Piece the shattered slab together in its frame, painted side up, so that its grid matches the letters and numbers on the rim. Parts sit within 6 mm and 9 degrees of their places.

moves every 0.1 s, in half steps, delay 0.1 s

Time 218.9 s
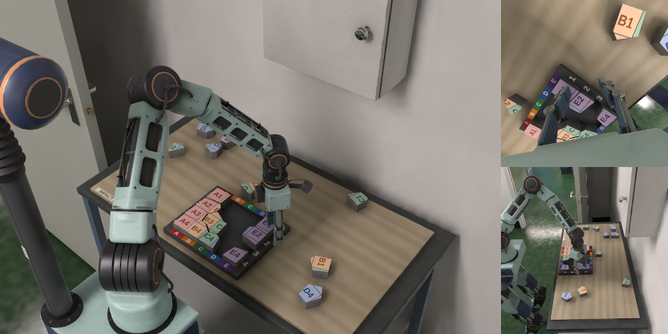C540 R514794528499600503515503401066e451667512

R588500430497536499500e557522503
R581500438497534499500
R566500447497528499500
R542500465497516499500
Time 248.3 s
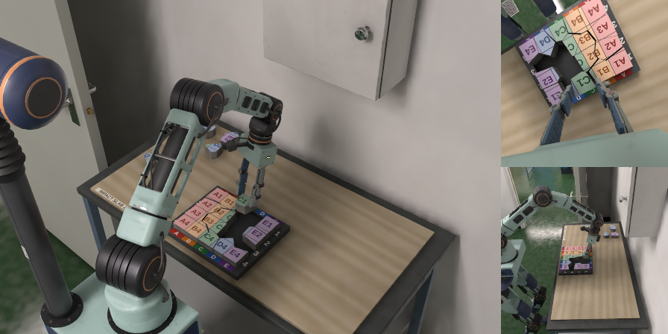C540 R491789563479596484440500580050e469673511

R501516497501500502500
R502520496505500504500
R506522494514500510500
R507520496519500514500e553498468
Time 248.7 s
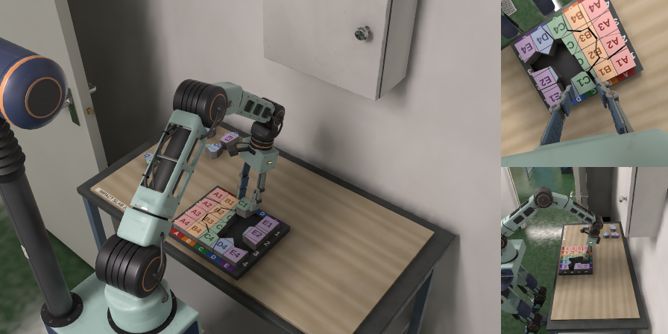C540 R491794562475596488440494580050e472674510

R506520498518500512500e554504469
R502520503513500508500e539508479
R498514504e524510489
R500508500501500502510e514506496
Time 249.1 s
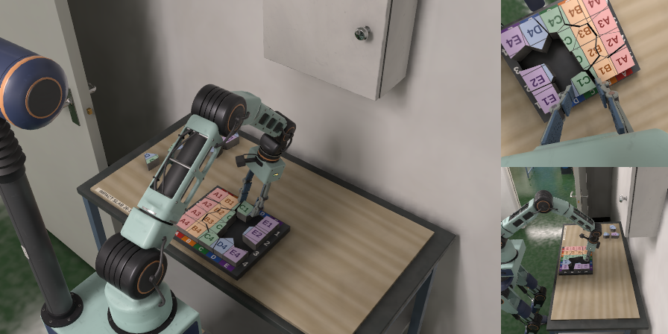C540 R491798562469595497441483579050e481675505

R500504500500500500508e506504498
hold
hold
R500498500
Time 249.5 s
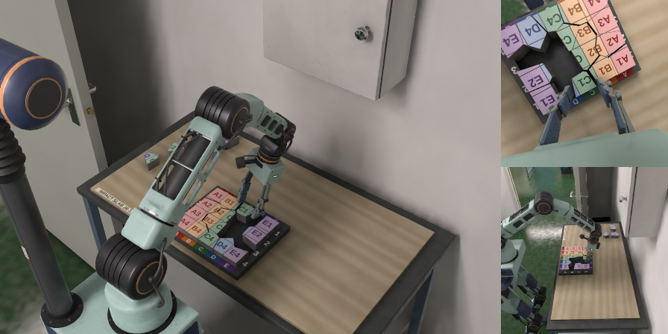C540 R491799562469595497441483579058e482676505

R498498504
R494498509e506504501
R494500509e509504496
R496500505e509504496
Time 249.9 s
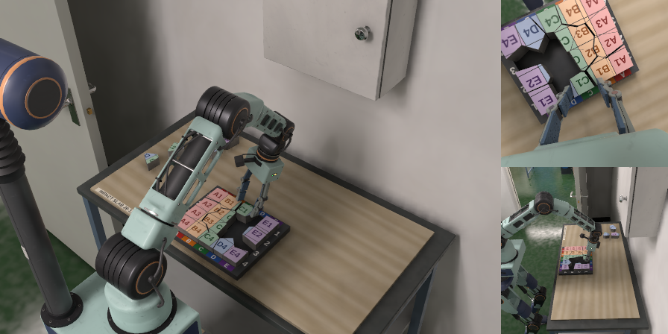C540 R491798563469595497441483579058e483676504

hold
hold
hold
R500484500500504500500e505492490
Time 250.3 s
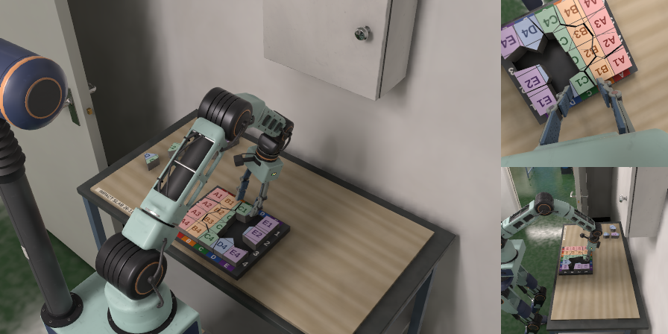C540 R490798564469595497441483579058e483676504

R500472500500510500500e506482480
R499476498499528496500e495470477
R495490496500546493500e481462482
R495496496499562491500
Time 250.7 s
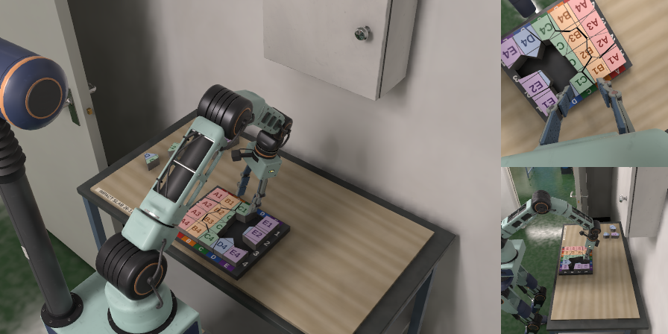C540 R490794563472596503458485589058e482670500

R495498496497570488500
R493500497495574489500
R493498497493574490500
R493498497492574491500
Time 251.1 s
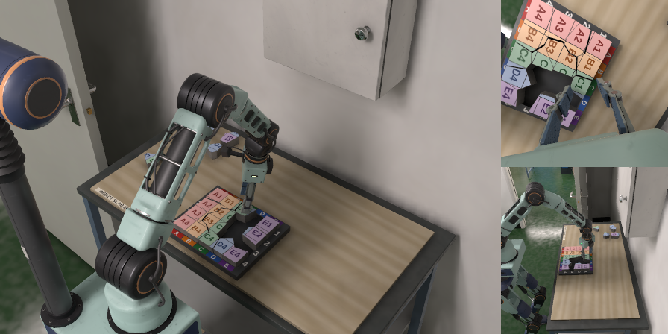C540 R489794562484598512510490599058e472662499

R493500500490574492500
R493502500488574493500
R494500502490576495500e431500530
R496500501488574496500
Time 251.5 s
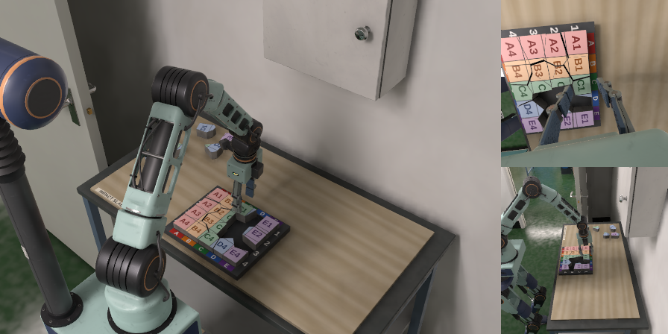C540 R487794562496599510562494578058e458660504

R496500501486574497500
R496502501488566500500
R496502501491556501500
R500500500493536500500
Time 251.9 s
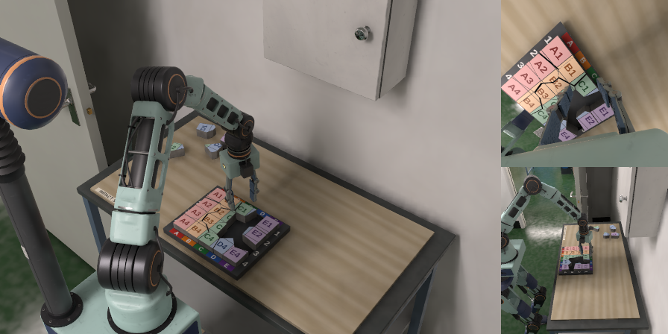C540 R486794562500600502592499539058e449663509

R500500500496518501500
hold
hold
hold
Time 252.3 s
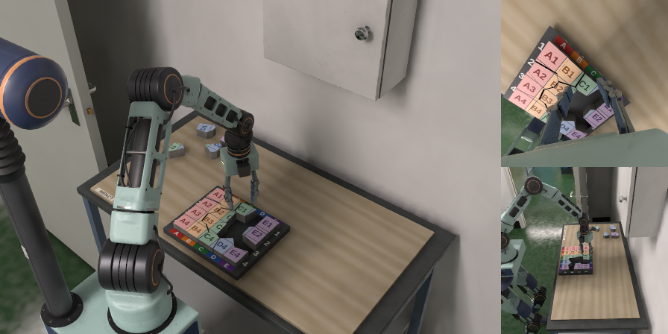C540 R486794562500600500595500531058e448664510

hold
B500503500
B500506500
B500510500
B500513500
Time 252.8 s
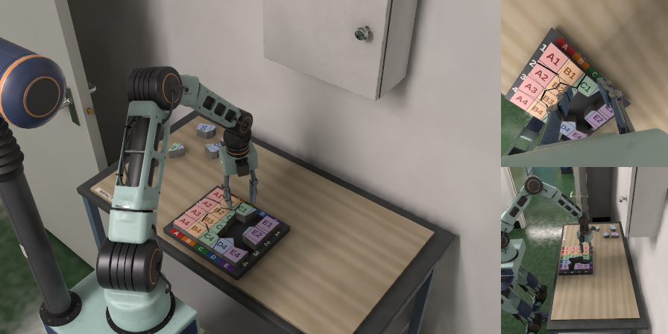C540 R484794564500600500595500532058e446664512

B500517500
B500520500
B500522500
B500525500
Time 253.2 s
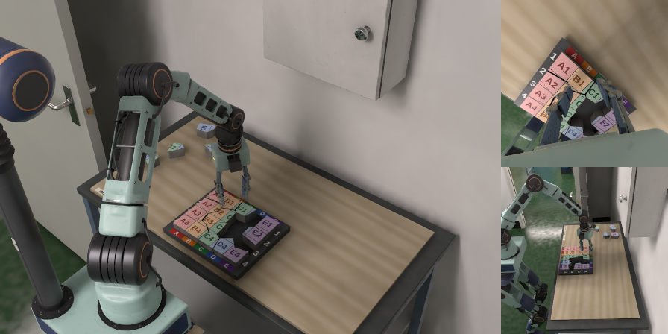C540 R478794569500600500595500532058e440664517

B500527501
B500530501
B500531500
B500533500
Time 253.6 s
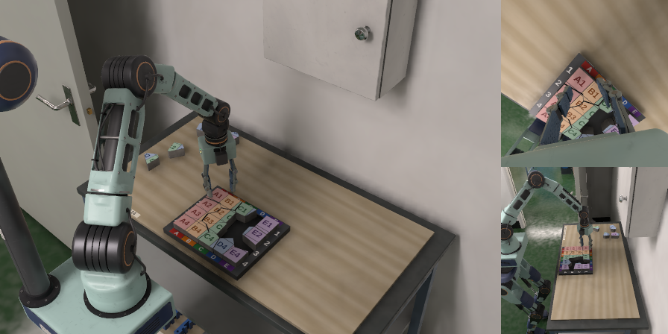C540 R468794578500600500595500532058e430664525

B500535500
B500537500
B500537500
B500538501
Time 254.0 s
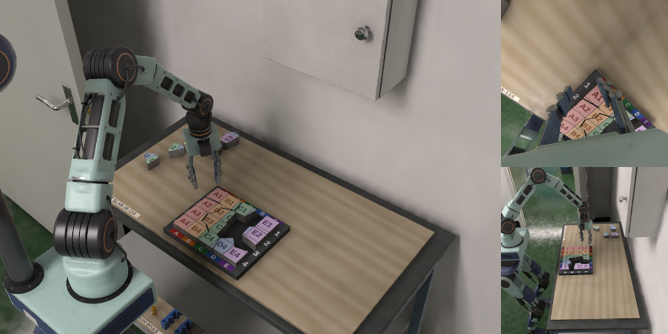C540 R455794588500600500595500532058e417664535

B500539501
B500539500
B500538500
B500538500
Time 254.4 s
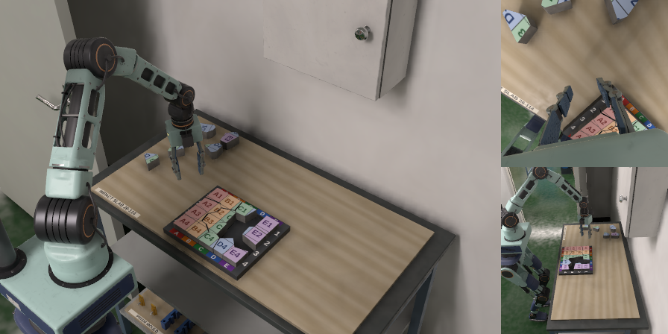C540 R442794598500600500595500532058e404664546

B500538501
B500536501
B500535500
B500533500
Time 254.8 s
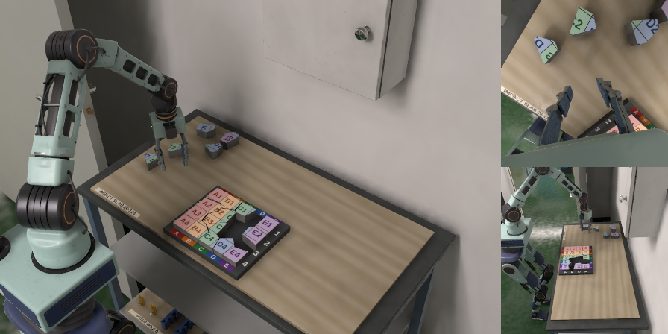C540 R429794609500600500595500532058e391664557

B500531500
B500529500
B500527500
B500525500
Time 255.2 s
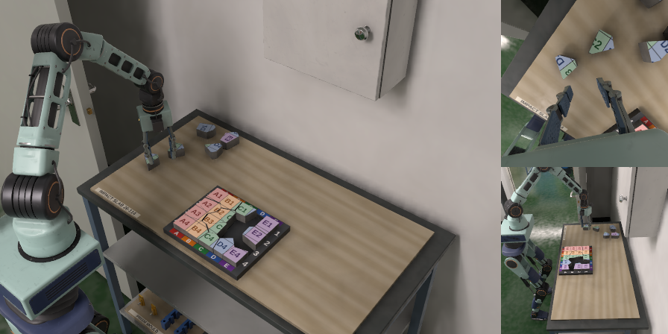C540 R419794617500600500595500532058e381664565

B500522500
B500519501
B500515501
B500512500
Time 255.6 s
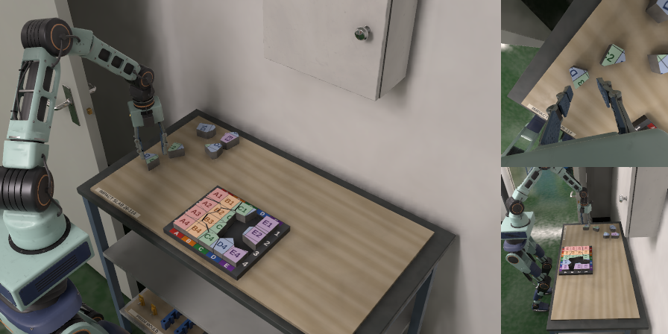C540 R412794622500600500595500532058e374664570

B500509500
B500506500
hold
hold
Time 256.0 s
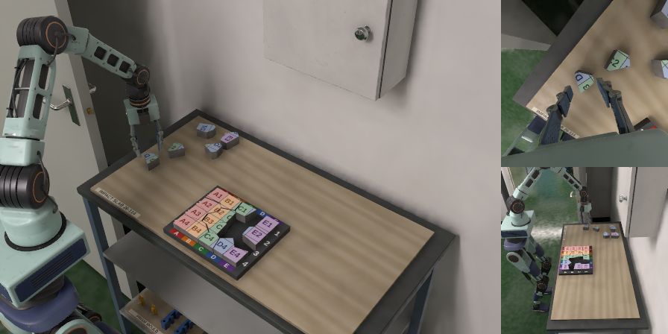C540 R410794624500600500595500532058e372664572

hold
hold
hold
R501508502
R503518505500502500500
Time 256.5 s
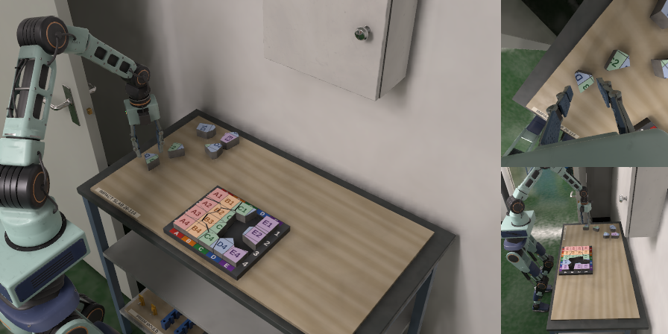C540 R410794624500600500595500532058e373664572

R503526505
R502526503
R500520500
R498512501500500500477
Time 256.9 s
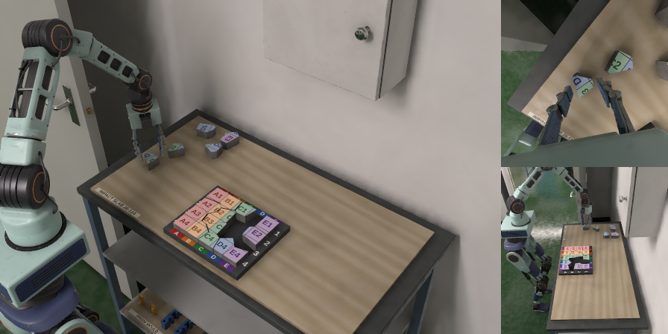C540 R411799625500600500595500531058e374668575

R498508501
R500504500
hold
hold
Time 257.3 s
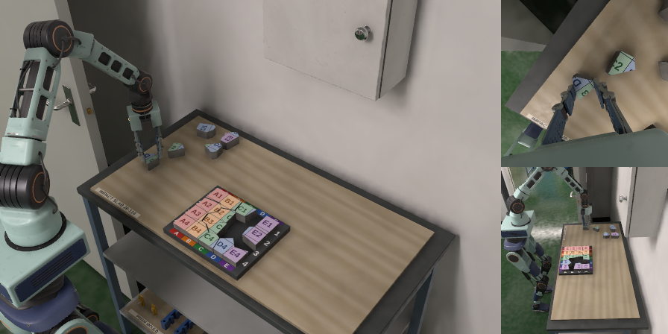C540 R411801625500600500595500531042e374668575

hold
R500490500500500500492
R500476500
R501454497500502500500
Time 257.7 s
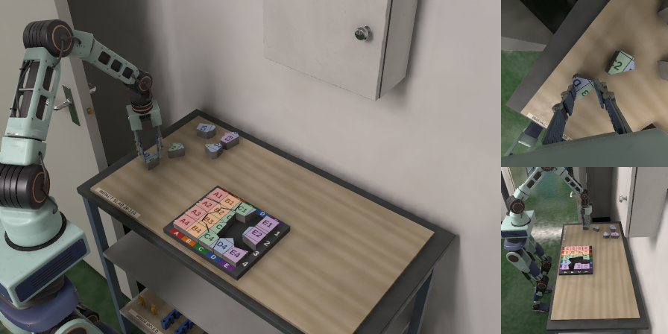C540 R411798625500600500595500531042e374667574

R505440492500508500500
R518450476500524500500
R532474458500540500500
R544490440501558502500
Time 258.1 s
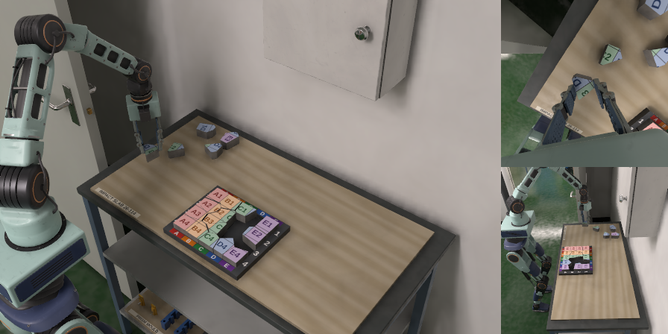C540 R414789620500600500599500515042e373661568

R552496430501568502500e506488487
R556498425500572500500e505492490
R555500426497572499500
R556500425498572501500
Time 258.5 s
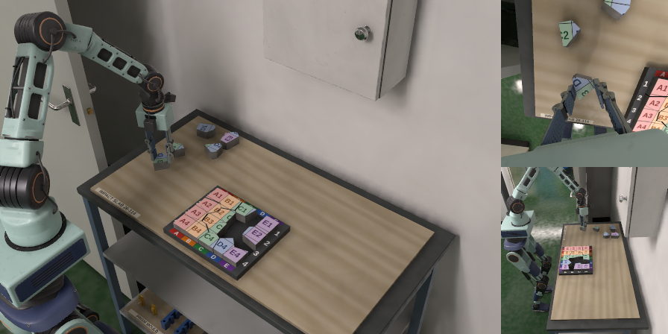C540 R426788604500600500592500462042e375658565

R556500425500572500500
R556500425500572500500
R555500426500572500500
R555500426497572499500e518506502
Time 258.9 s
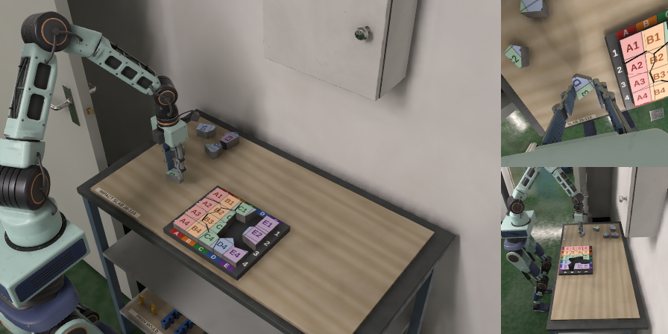C540 R438788588500600501558501419042e380658563

R555500423497572499500e519510504
R555500426500570500500e524512504
R553500425500572500500
R555500426499572498500
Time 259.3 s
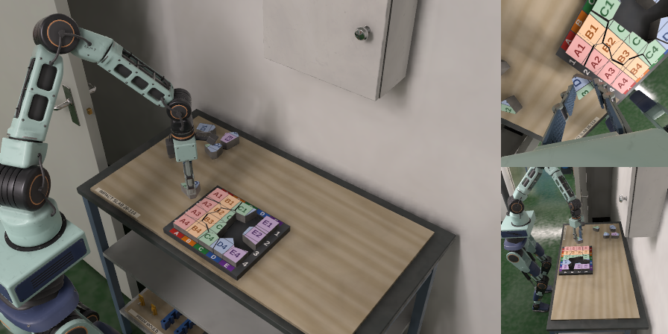C540 R450788571500600501506501400042e385660564

R555500423499572498500
R555500426500570500500
R556500425500572500500
R555500426500572500500e542528506
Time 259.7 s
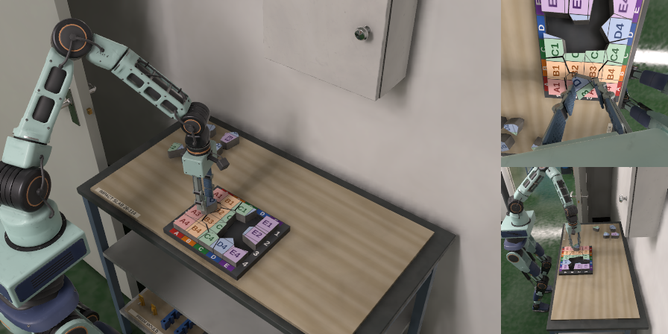C540 R463788555500600500452500412042e394664564

R553500427499570498500e544532505
R548502435499564498500e543530500
R539504443499554498500e539528498
R526504464499534498500e527520497
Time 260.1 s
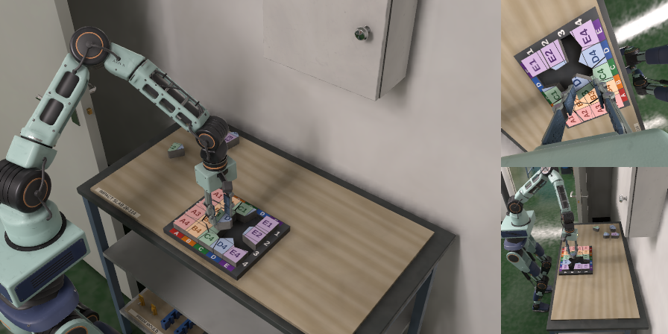C540 R473789541500600500417500445042e404671564

R512504482500516500500e515512497
R504502495500506500500
hold
hold
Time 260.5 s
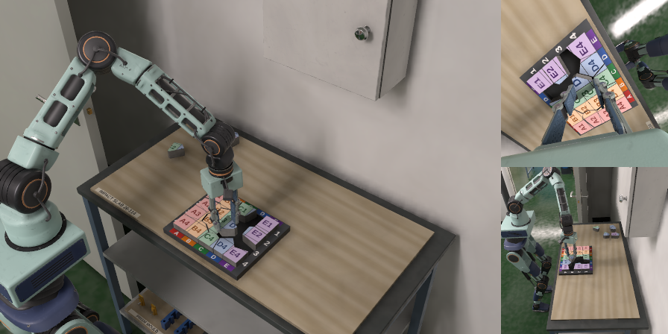C540 R475790538500600500413500451042e406672564

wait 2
R499500503
R499500506
R498504504
R498508501499498503500
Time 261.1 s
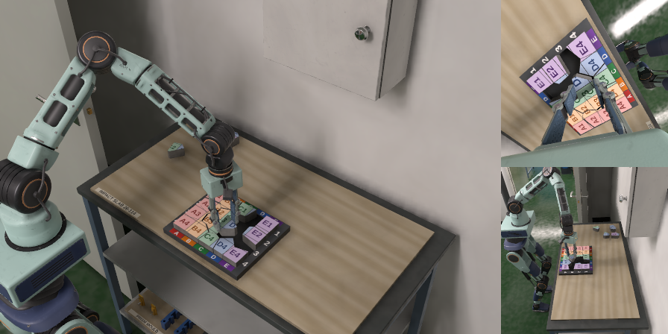C540 R475790539500600500413500451042e405673564

R500514500
R501518502496500505500
R505520504493500512500
R508522505491500515500
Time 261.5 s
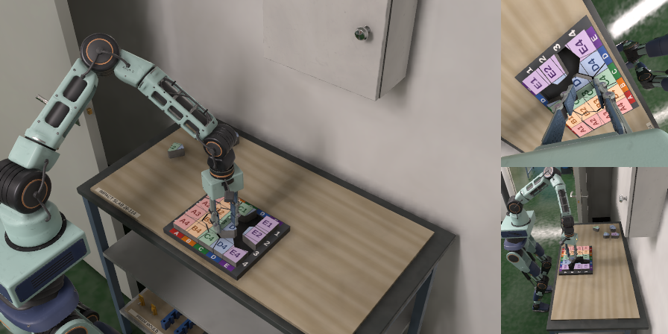C540 R475793539496600497413495450042e409677566

R503524501493500514500
R497522499495500510500
R496514498
R498506501498500501510
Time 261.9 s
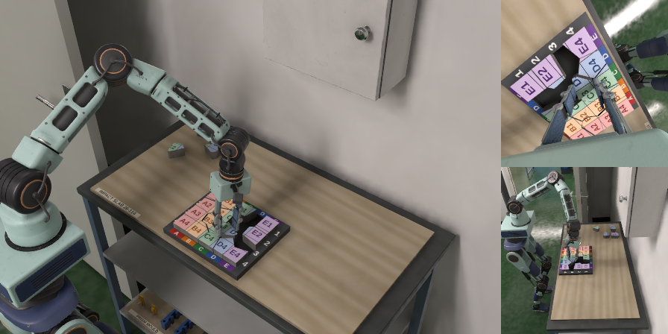C540 R475798539486599492414484451042e413684567

R500502500500500500508
hold
hold
hold
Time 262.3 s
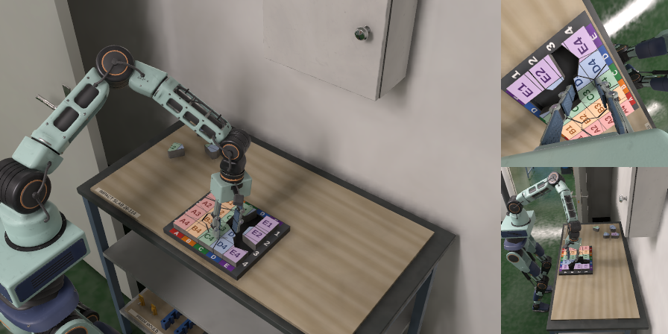C540 R475799539486599492414484451050e413684567

R494498499
R490498495
R491498494
R495500496
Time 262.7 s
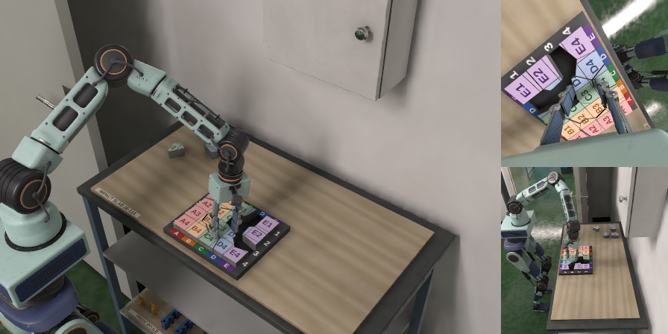C540 R474798539486599492414484451050e412683567

R497500499
hold
hold
hold
R500484500
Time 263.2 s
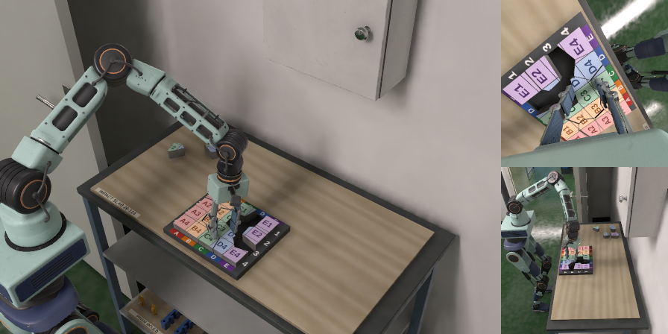C540 R473798539486599492414484451050e412683567

R499470506500498500500
R494472528500490500500
R491486556501482497510e468494521
R490496588502470496500e458498530
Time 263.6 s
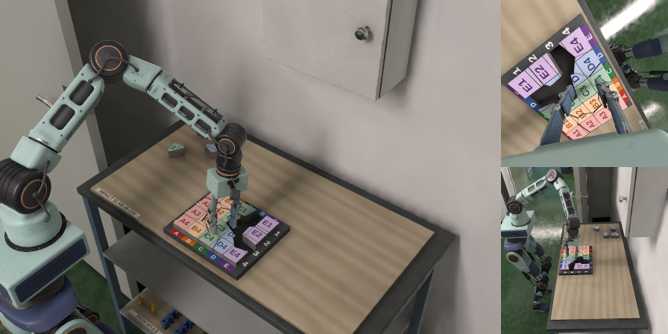C540 R473794543487599492417484447050e407680569

R486500610502462496500
R483500621504460495500
R482500622505460497500
R483500621505458497500
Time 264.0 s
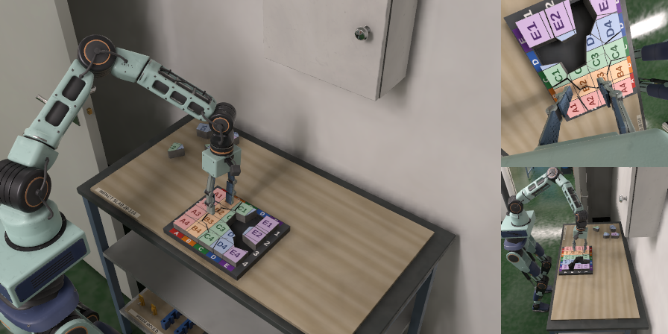C540 R469793566493599491434489426060e398680575

R485502620505458497500
R484502618505460497500e474516522
R484500618506460498500e478520521
R482500619506460498500e486522519
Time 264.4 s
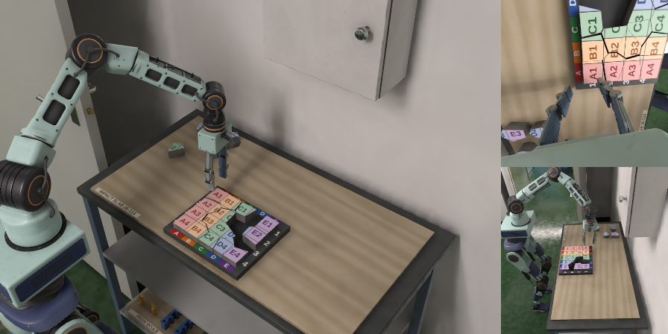C540 R466794593497600492461492408060e392683580

R485500620508460497500e492524517
R484500618509460499500
R486500617507460500500
R488502603507464500500
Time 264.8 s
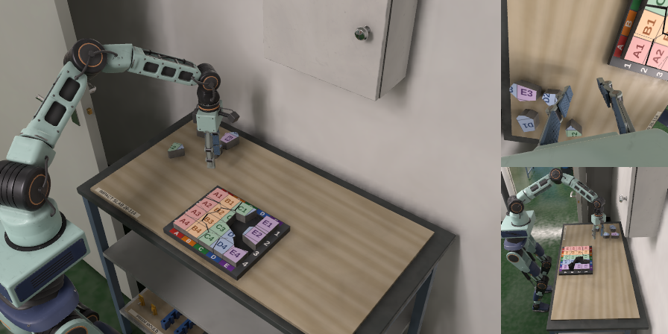C540 R462793619499600496491496401060e392690583

R489502589507470500500
R492500558504480499500
R497500528503490501500
hold
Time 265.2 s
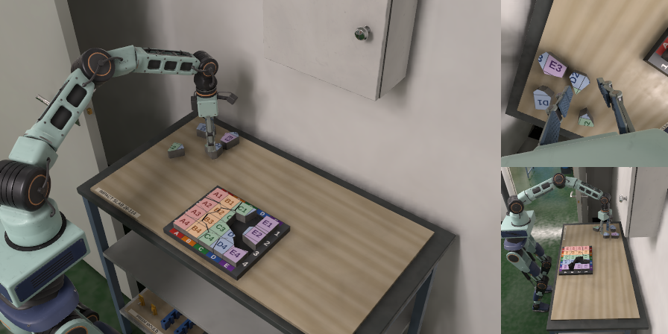C540 R460794635500600499510499401060e394696585

R501500502
R498500501502500499500
hold
hold
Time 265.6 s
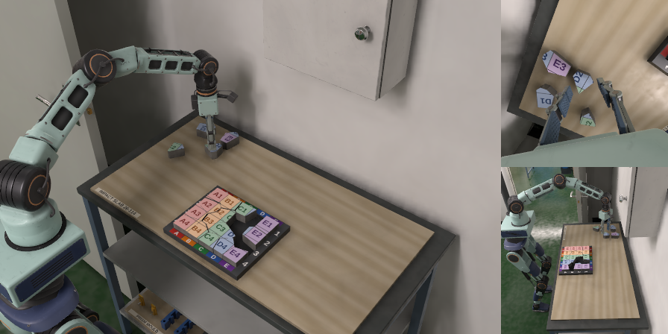C540 R460794636500600500511500401060e394696585

R502508499
R502518499
R502526499
R500526500
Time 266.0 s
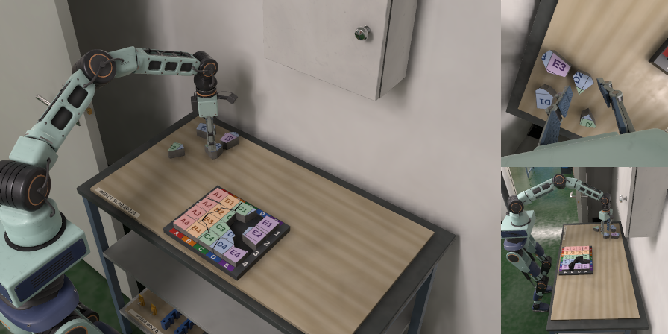C540 R460796636500600500511500401060e394698585

R500520500
R500514500500500500478
R500508500
hold
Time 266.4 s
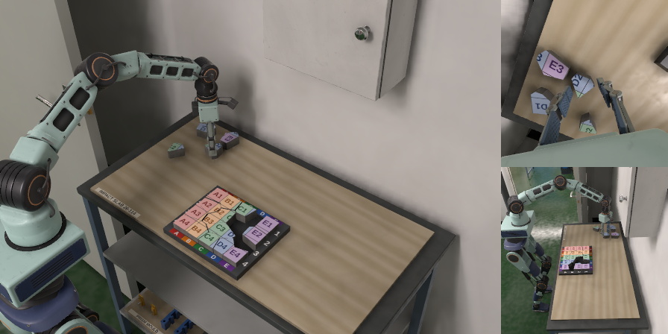C540 R460800636500600500511500401057e395700586

hold
R500500500
hold
R500500500500500500493
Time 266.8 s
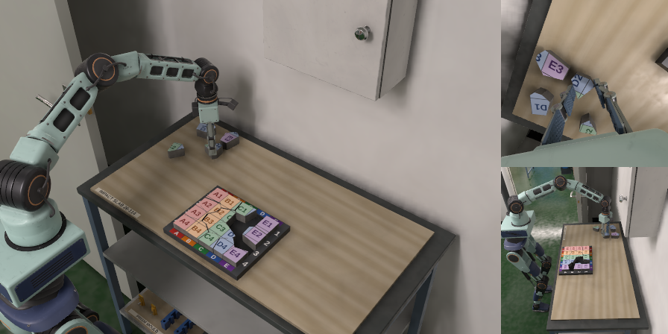C540 R460801636500600500511500401045e395700586

R500500500500500500504
hold
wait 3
R500490500
R500476500
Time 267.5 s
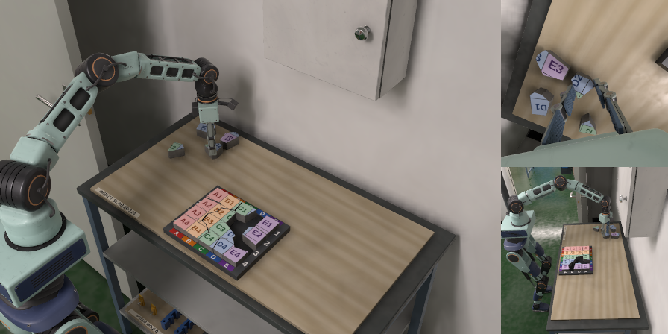C540 R460800636500600500511500401045e395699585

R501454497
R501440490e488468493
R509448466
R516470437
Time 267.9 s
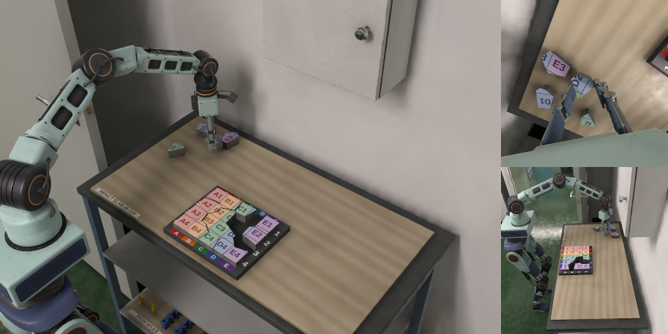C540 R460790634500600500511500401045e393692584

R524488408
R525496393498502501500
R525500388
R527500387499502498500e509460473
